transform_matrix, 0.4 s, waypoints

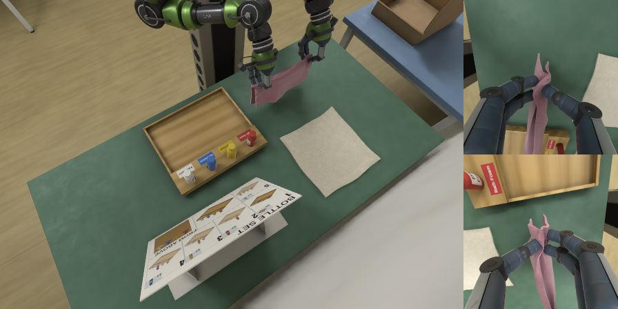R 333 -95 159, -1 0 -100, -100 5 1, 4, tips 0 -8 142, 12 16 146, -12 10 145. L 332 127 159, -1 0 -100, 100 6 -1, 3, tips 0 9 142, 12 -12 145, -12 -12 145. Base. Camera 751 -477 844, -32 21 -92, 53 85 1
right matrix: -0.051 -0.999 -0.012 0.333 -0.999 0.051 0.000 -0.095 0.001 0.012 -1.000 0.159; gripper: 0.004; thumb: 0.000 -0.008 0.142; index: 0.012 0.016 0.146; middle: -0.012 0.010 0.145
left matrix: -0.059 0.998 -0.006 0.332 0.998 0.059 -0.001 0.127 -0.001 -0.006 -1.000 0.159; gripper: 0.003; thumb: 0.000 0.009 0.142; index: 0.012 -0.012 0.145; middle: -0.012 -0.012 0.145
base: 0.000 0.000 0.000

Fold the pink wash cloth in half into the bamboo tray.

right matrix: -0.098 -0.995 0.004 0.388 -0.995 0.098 -0.009 -0.169 0.009 -0.004 -1.000 0.183; gripper: 0.000; thumb: 0.000 0.005 0.136; index: 0.012 0.000 0.140; middle: -0.012 -0.002 0.140
left matrix: -0.107 0.994 0.001 0.387 0.994 0.107 0.007 0.052 0.007 0.002 -1.000 0.184; gripper: 0.000; thumb: 0.000 -0.005 0.136; index: 0.012 0.002 0.139; middle: -0.012 0.001 0.140
